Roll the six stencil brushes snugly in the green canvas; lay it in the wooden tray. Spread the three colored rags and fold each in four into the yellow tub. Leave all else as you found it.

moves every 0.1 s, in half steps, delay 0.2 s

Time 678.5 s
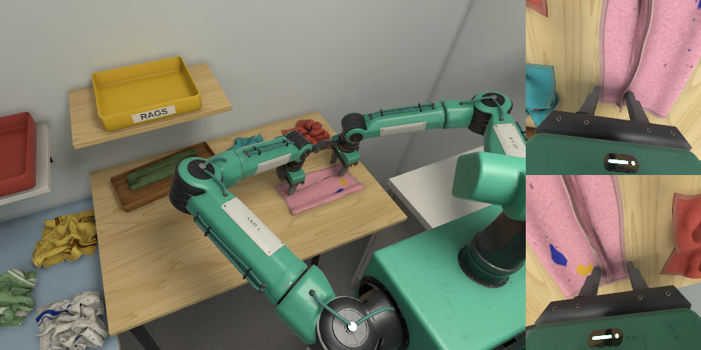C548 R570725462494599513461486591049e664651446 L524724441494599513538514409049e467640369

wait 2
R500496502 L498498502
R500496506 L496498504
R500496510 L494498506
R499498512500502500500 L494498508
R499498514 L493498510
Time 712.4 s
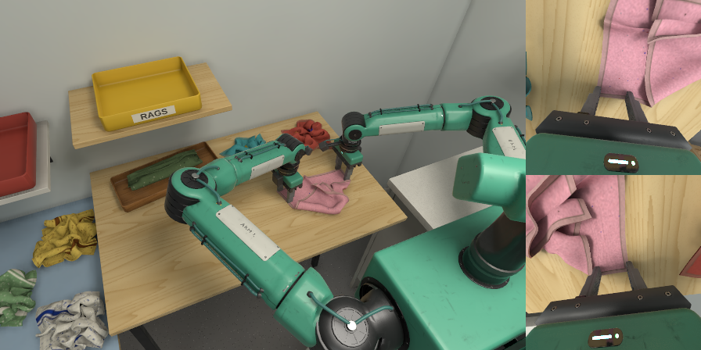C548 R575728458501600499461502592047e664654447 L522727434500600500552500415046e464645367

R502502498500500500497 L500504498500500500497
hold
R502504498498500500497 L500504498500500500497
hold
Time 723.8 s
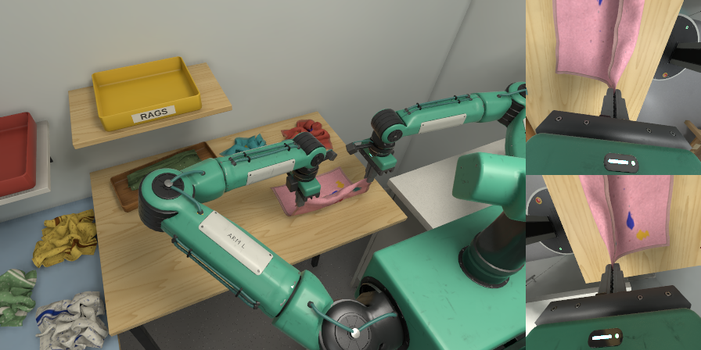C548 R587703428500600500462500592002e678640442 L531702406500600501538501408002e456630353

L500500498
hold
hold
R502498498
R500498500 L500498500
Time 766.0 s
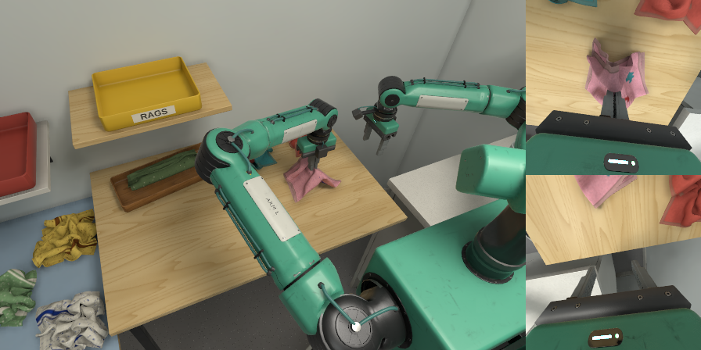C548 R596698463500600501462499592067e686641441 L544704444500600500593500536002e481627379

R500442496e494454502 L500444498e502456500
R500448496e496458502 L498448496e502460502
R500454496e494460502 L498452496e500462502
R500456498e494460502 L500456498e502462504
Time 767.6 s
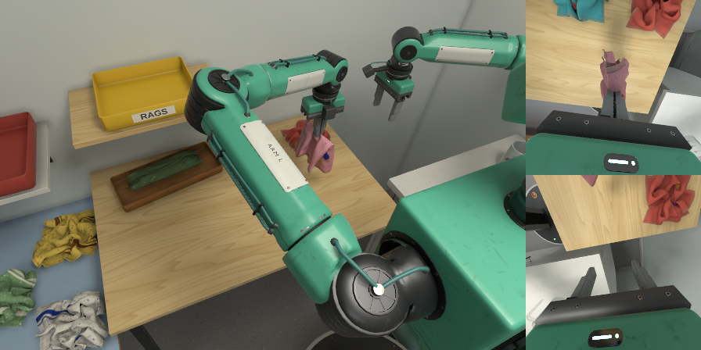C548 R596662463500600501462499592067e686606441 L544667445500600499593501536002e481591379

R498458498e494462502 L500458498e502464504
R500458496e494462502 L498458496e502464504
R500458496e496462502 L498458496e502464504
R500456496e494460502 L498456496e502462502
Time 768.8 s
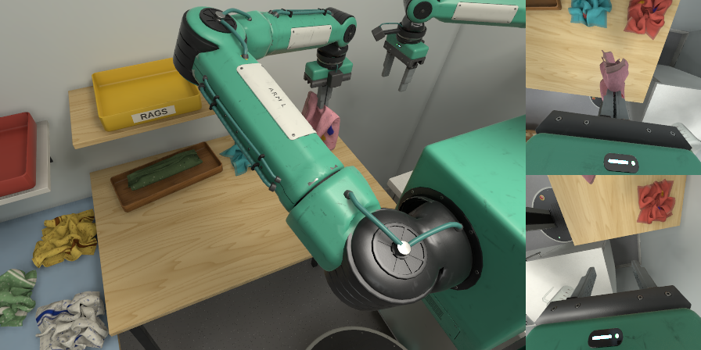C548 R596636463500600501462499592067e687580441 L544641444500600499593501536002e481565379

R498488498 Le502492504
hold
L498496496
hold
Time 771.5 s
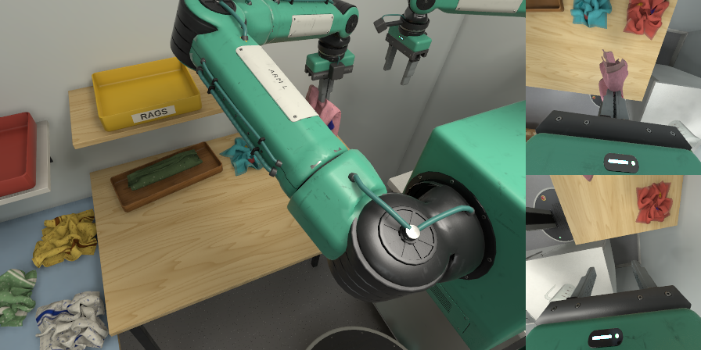C548 R596632463500600501462499592067e687574441 L544637444500600499593501536002e481560379

B513536501
R480498495500500498500 B516544502
B517545502
B514539502
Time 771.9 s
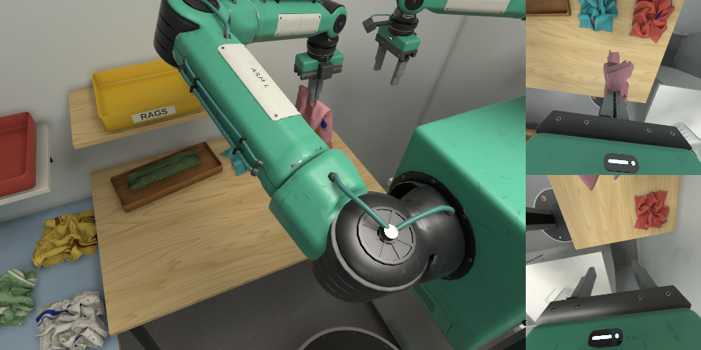C548 R585632463499600501462499592067e677574441 L534637444499600500593501536002e472560378

B509525501
hold
hold
hold
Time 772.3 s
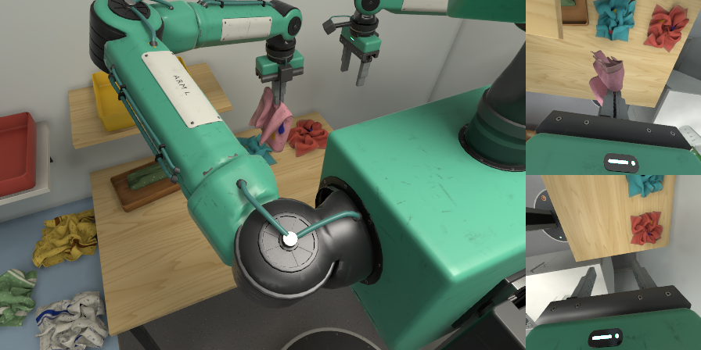C548 R565632462501600501461500592067e659574440 L513638443501600500593499536002e454560377

hold
hold
hold
hold
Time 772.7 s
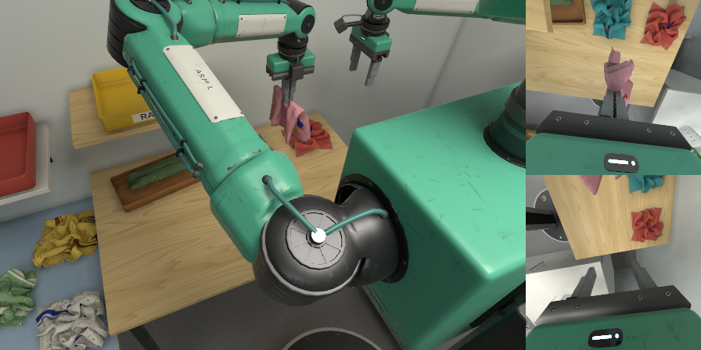C548 R571632462499600501461499592067e660574440 L519637443499600500593501536002e455560377

hold
hold
hold
hold
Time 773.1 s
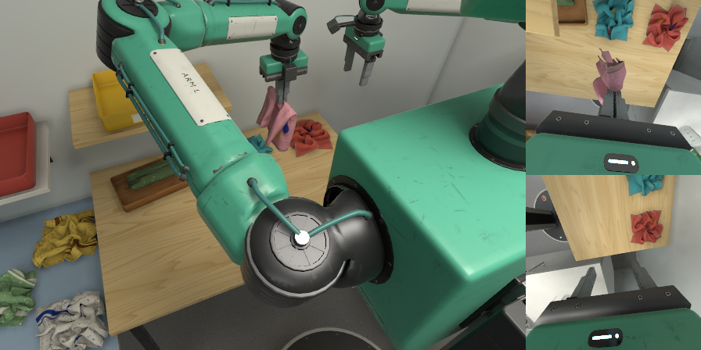C548 R568632462500600501461499592067e659574440 L516637443500600500593500536002e454560377

hold
L494482498
L494462500
L496442502
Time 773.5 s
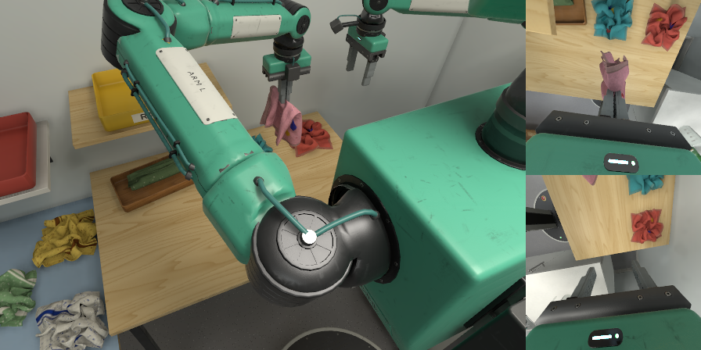C548 R569632462500600501461499592067e659574440 L517637443499600499593501536002e455560377

L496432504500498500500
L492430508e508472494
L489434513
L487440515
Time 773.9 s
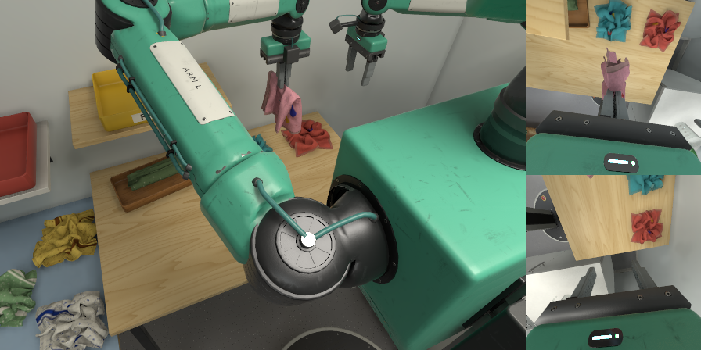C548 R568632462500600501461499592067e659574440 L516625445500600500593500537002e455556376

L485446515500498500500
L483454515
L483460517
L483470517
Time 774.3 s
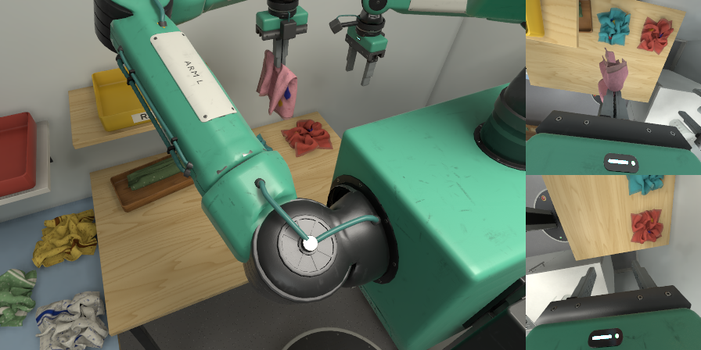C548 R568632462500600501461499592067e659574440 L513612449500600499593500538002e456551375

L481478519502498500500
L475486523e510500507
L469488528
L462490532
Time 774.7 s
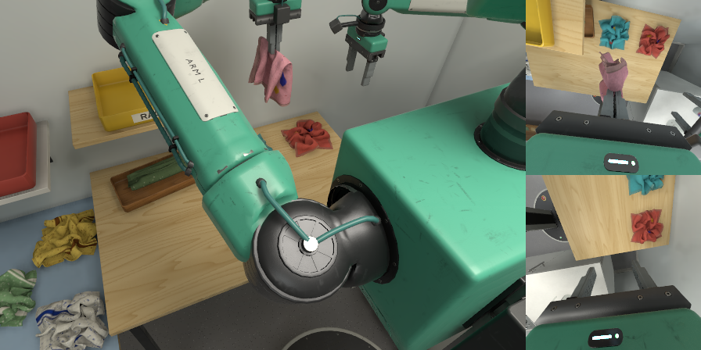C548 R568632462500600501461499592067e659574440 L509607453500600500592500539002e458550375

L456490534
L450490537
L448492537
L446494535e519514517
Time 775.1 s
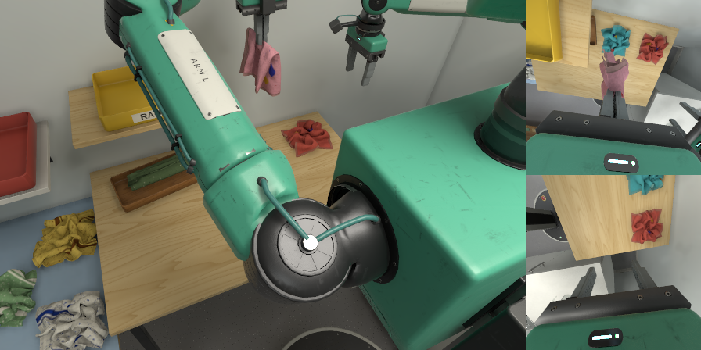C548 R568632462500600501461499592067e659574440 L501604461500600500592500539002e459551377

L445494531e519512517
L447494525e515514515
L449496519
L451500512
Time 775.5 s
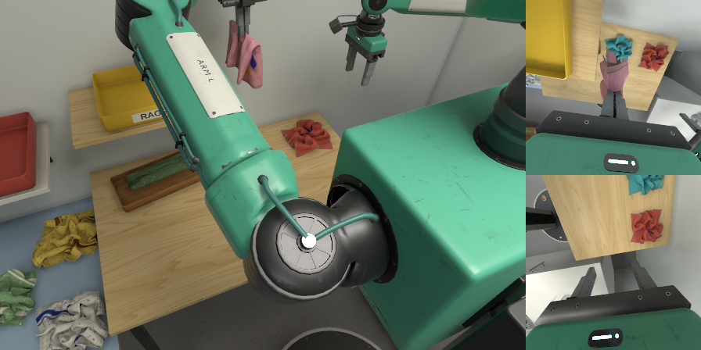C548 R568632462500600501461499592067e659574440 L489604469500600500592500539002e462553379

L450504506
L448508501
L448514497
L448518493
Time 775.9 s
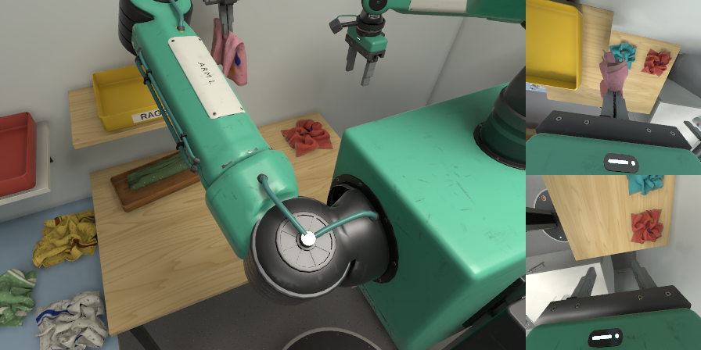C548 R568632462500600501461499592067e659574440 L479604473500600500592500539002e462556380

L451520490
L463516490
L475510489e498506500
L488504493
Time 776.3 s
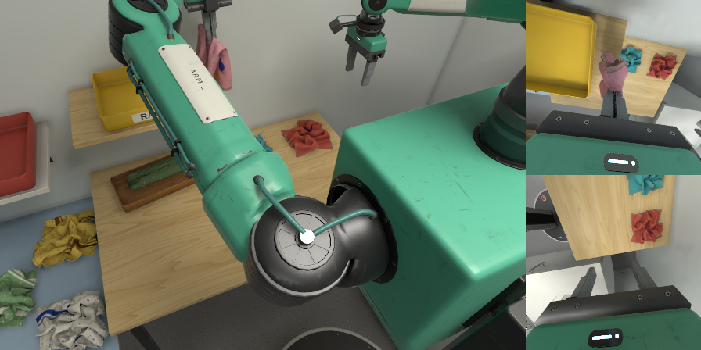C548 R568632462500600501461499592067e659574440 L468609472500600500592500539002e457559379

hold
hold
hold
hold
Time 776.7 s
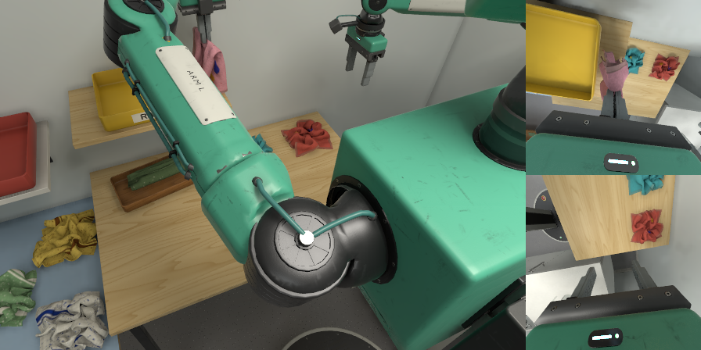C548 R568632462500600501461499592067e659575440 L466610472500600500592500539002e456559378

hold
hold
L500498494
L500498492
hold
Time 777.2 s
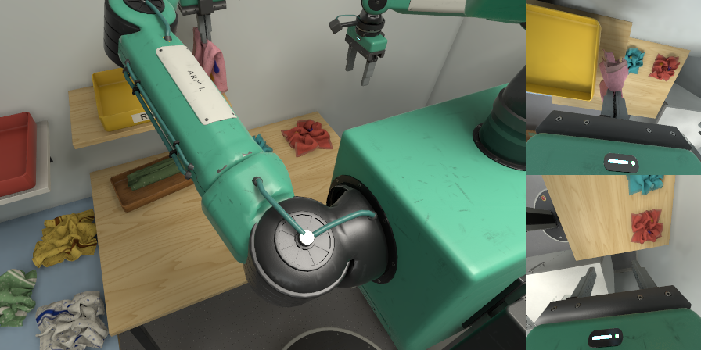C548 R568632462500600501461499592067e659575440 L466610472500600500592500539002e456559378

hold
hold
L498498496
L492498494
L486500493
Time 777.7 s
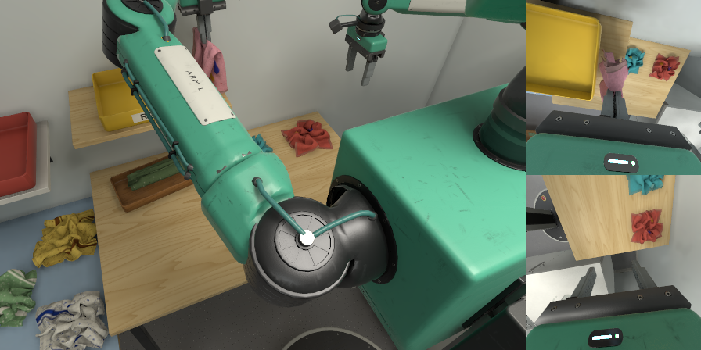C548 R568632462500600501461499592067e659575440 L466610471500600500592500539002e456559377

L477504489500500498500
L471506487
L467506488502500498500
L469506488
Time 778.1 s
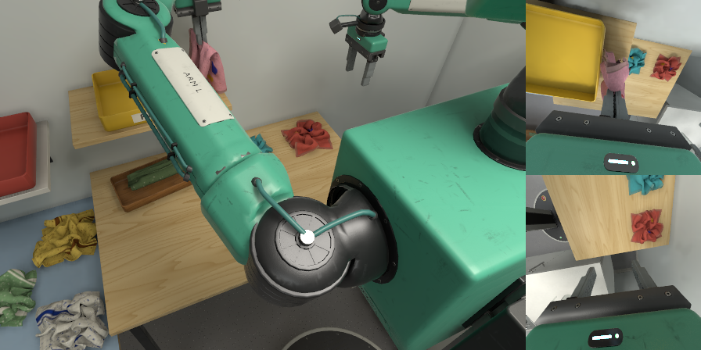C548 R568632462500600501461499592067e659575440 L462610470501600500592499539002e454560377

L471508487502502498500
L473508487
L473510487500500498500
L473510487502500496500
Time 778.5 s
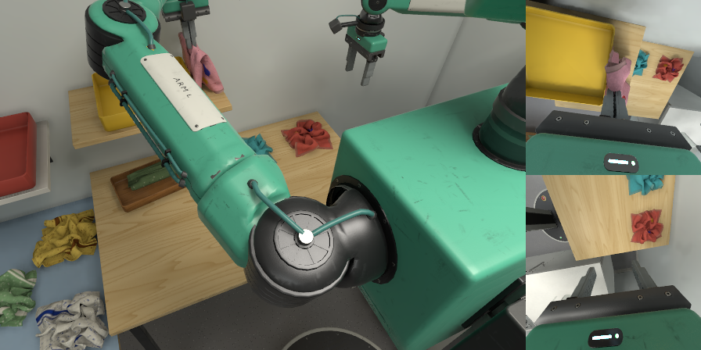C548 R568632462500600501461499592067e659575440 L455612469502600501593498538002e450561374

L473510485502500494500
L473510485504500494500e488510495
L473512485504500492500e490508496
L475514487504500492500e490516495
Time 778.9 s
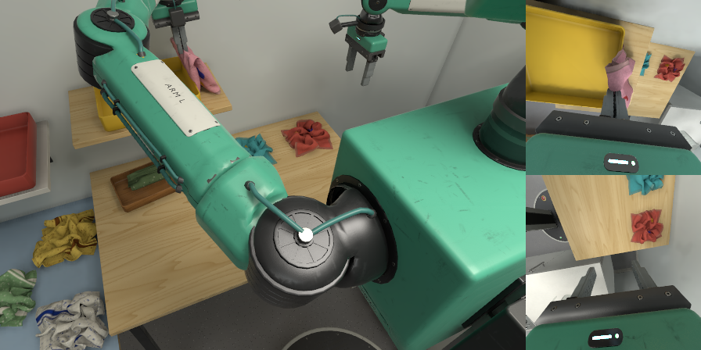C548 R568632462500600501461499592067e659575440 L449615467505600502592494538002e446564372

L475516487504498492500
L477516487504500494500
L475516487504500494500
L475516487504500492500
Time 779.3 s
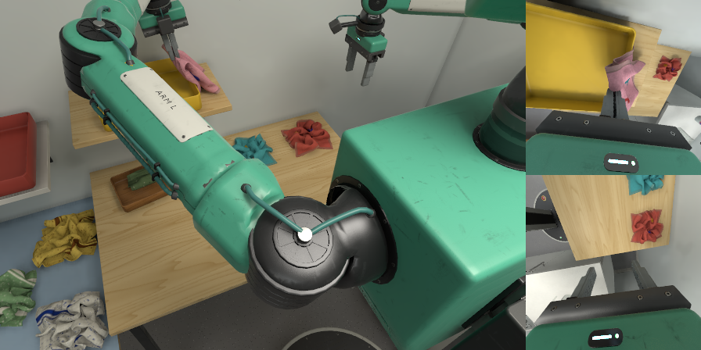C548 R568632462500600501461499592067e659575440 L444618465511599504592488538002e442566368

L475516485504500492500
L475514485504500492500
L475514485504500492500
L475514485504500492500
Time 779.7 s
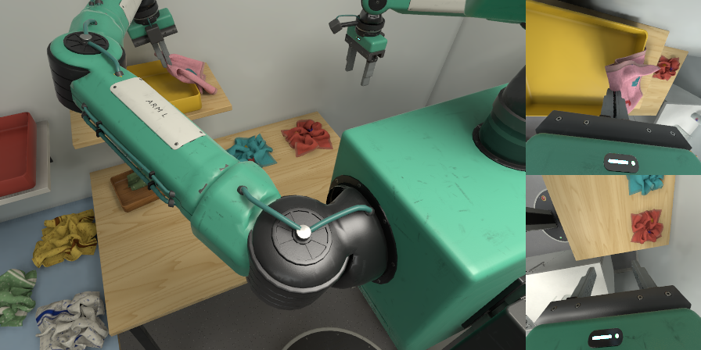C548 R568632462500600501461499592067e659575440 L438622462517598507591482537002e438569365

L477514487504500492500
L477512487504500492500
L477512485504500492500
L475514485504500492500
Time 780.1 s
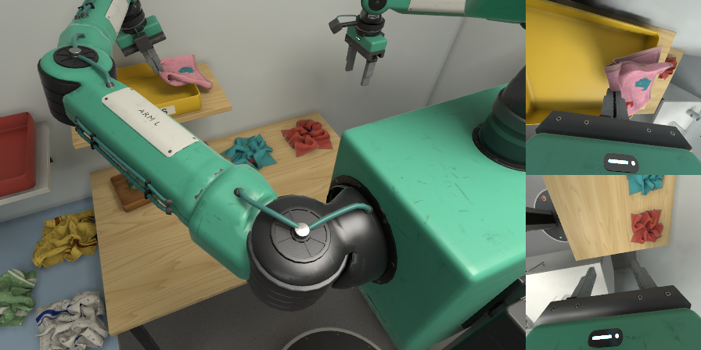C548 R568632462500600501461499592067e659575440 L433626460523597509590475537002e435573362

L475514485504500492500e498516500
L477514485504500492500e498516502
L477514485504500492500e500514500
L477514485504498490500e500520504
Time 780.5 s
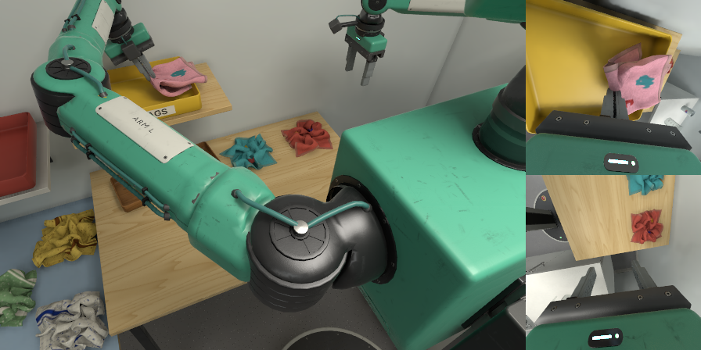C548 R568632462500600501461499592067e659574440 L427629458529595512588469536002e432576359

L477512487504498492500
L477514487504500492500
L477516487504500494500
L479516487504500494500
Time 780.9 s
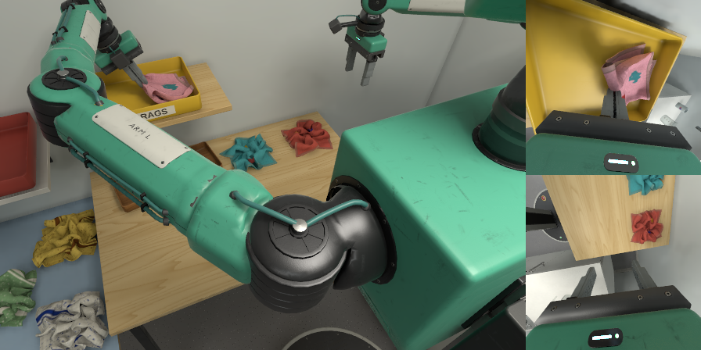C548 R568632462500600501461499592067e659575440 L422632456535592514585462536002e430579358

L481514487504500494500
L483514487502500494500
L487510489502500494500
L492506492
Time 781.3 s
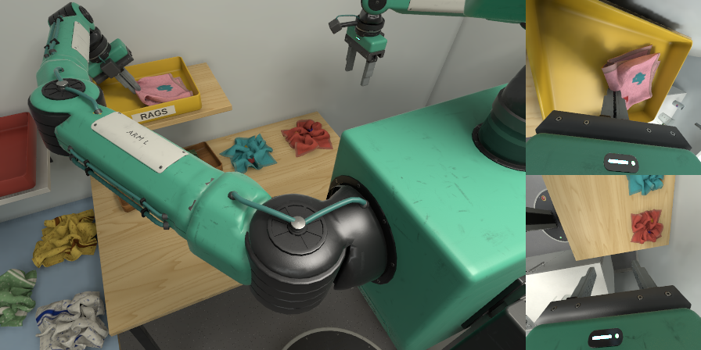C548 R568632462500600501461499592067e659575440 L417636453540590517583457535002e429583357

hold
hold
hold
hold
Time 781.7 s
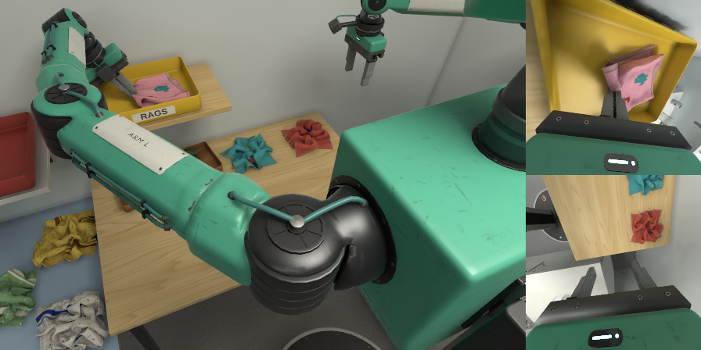C548 R568632462500600501461499592067e659575440 L415638453542589517582455534002e429585357

hold
hold
L504498498
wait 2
L504496496
hold
L502500494
L500506492
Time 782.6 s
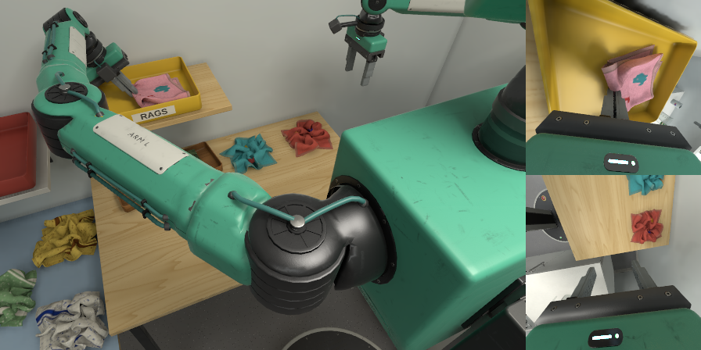C548 R568632462500600501461499592067e659575440 L415638453542589517582455534002e429585357

L498510492502500500500
L498510492
L498508492
L498508492
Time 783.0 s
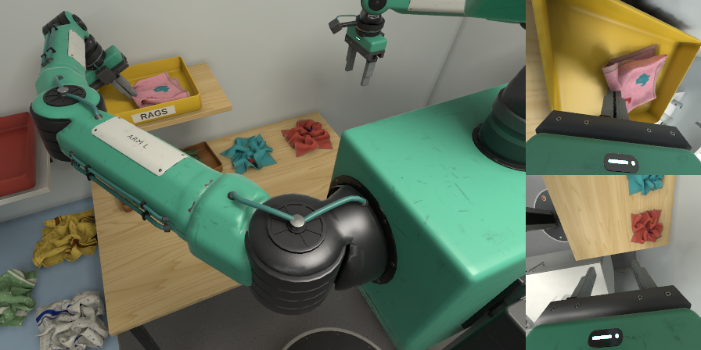C548 R568632462500600501461499592067e659575440 L414640452542589518582455534002e429586356

L500506492
hold
hold
L504500498500500500528
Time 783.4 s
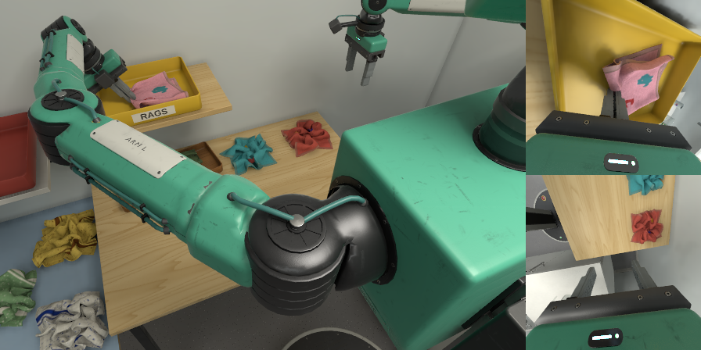C548 R568632462500600501461499592067e659575440 L413641451542589518582455534002e428587355

hold
hold
hold
hold
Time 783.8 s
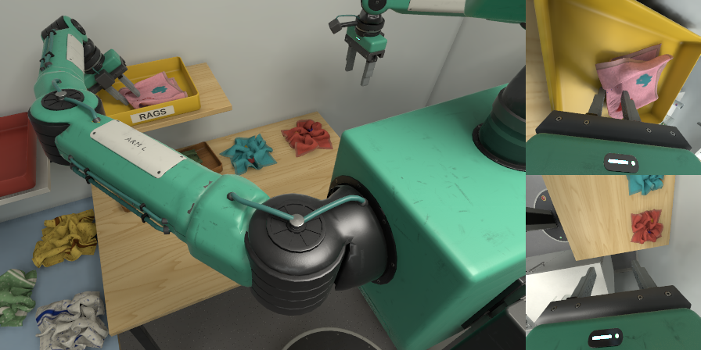C548 R568632462500600501461499592067e659575440 L413641451542589518582454534030e428587355

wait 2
L500494494
L492486492
L483470489
L481458487
L481452485498500504500
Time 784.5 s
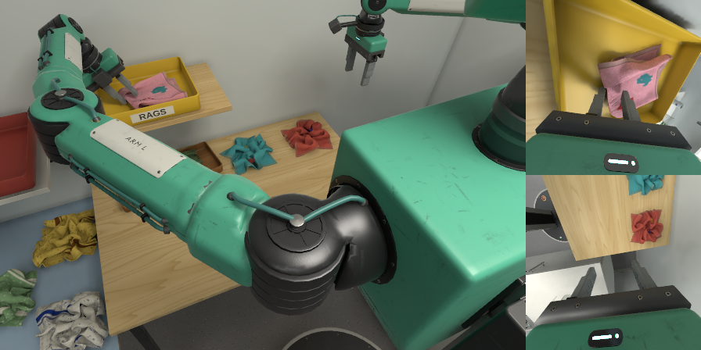C548 R568632462500600501461499592067e659575440 L412640451542589518582455534030e428587355

L485452485496500510500e509466514
L487452483495500512500
L489454483495500512500
L493462484494500508500
